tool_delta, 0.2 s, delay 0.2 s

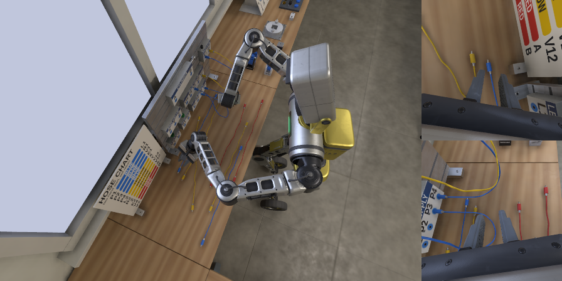R 50 984 700, 10 76 64, 99 -3 -12, 27. L -210 1054 351, -49 83 -27, -69 -18 71, 27. Base. Camera 1155, -5 91 41, 100 6 0

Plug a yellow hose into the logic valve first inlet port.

R478522497495499509500 L516465555527515494500 B500500500
